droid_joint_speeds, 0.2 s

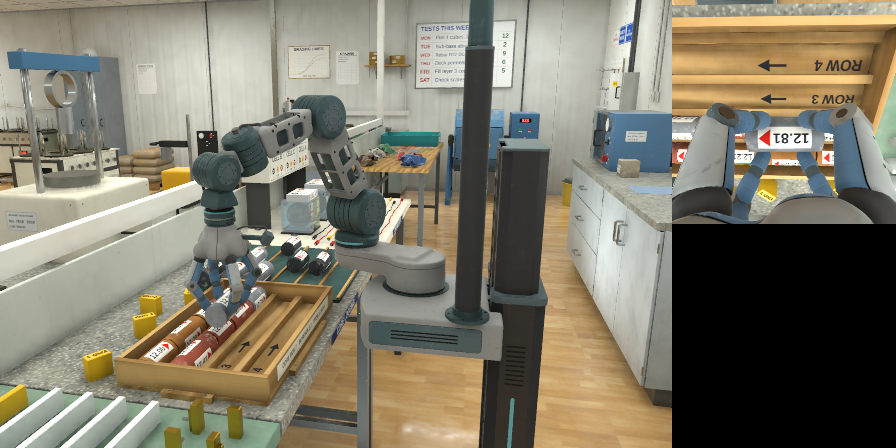R joints 21 -81 21 94 2 66 14, 418 283 123, 0 -2 -100, 72 70 -1, 55, tips 0 -36 156, 37 0 156, 0 38 157, -39 0 157. Torso joints 551. Base. Camera -46 1262 537, 22 -94 -24, -97 -23 -1

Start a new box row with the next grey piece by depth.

[-0.56, 0.18, 0.31, -0.43, 0.00, 0.13, 0.37, 0.75, 0.000, 0.000, 0.000, 0.000, 0.000, 0.000, 0.000, 0.000, 0.000, 0.000, 0.000, 0.000, 0.000, 0.000, 0.000, 0.00]
